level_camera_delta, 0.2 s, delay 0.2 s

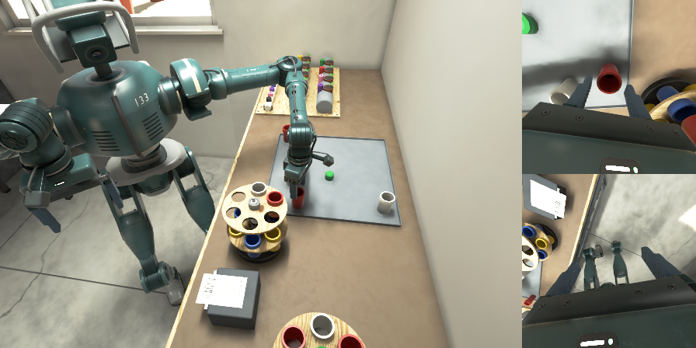R -378 443 375, 0 100 0, -89 0 -46, 110. L 74 691 653, -1 100 0, -47 0 -88, 58. Base. Camera 777, -4 69 72, 100 6 0

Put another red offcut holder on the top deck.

R500500500 L500516500500500500500 B500500500
